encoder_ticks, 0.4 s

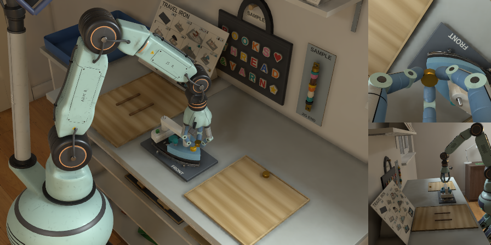R joints 22 6 119 4 45 -122, 356 -152 131, 2 -2 -100, -12 99 -2, 20, tips 0 -18 146, 16 9 146, -16 9 146. Torso joints 245. Base. Camera -560 -1107 1261, 52 58 -62, 75 -66 0
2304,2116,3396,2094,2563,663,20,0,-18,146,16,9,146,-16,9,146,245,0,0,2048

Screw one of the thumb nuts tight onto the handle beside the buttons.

2204,2062,3396,2070,2615,528,5,0,-13,144,8,5,142,-8,5,142,245,0,0,2048
